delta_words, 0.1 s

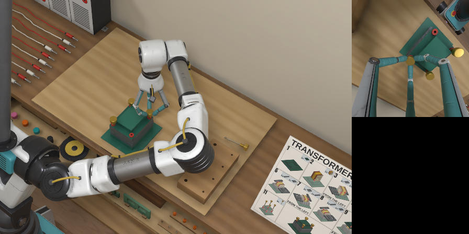R -1 1419 1069, 0 100 0, -91 0 42, 19, tips 0 -16 198, 14 9 199, -14 8 199. Base. Camera 2343, 5 80 59, 100 -6 0

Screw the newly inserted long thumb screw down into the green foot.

R up 1 tipaway 0 close 13t500501500i498499499m502499499 B500500500
